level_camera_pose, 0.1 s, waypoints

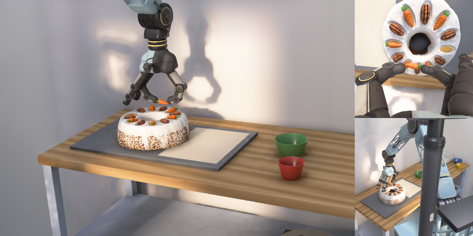R -82 548 1810, 1 100 1, -91 0 42, 35, tips 0 -32 158, 30 113 166, 0 26 159, -30 111 168. Base. Camera 669, -2 32 95, 100 6 0
R480637703501600501409500542035t500500500i500500500m500500500r500500500 B500500500

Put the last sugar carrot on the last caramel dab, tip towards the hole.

R472637703500600501409499542020t500503499m500498500 B501500500
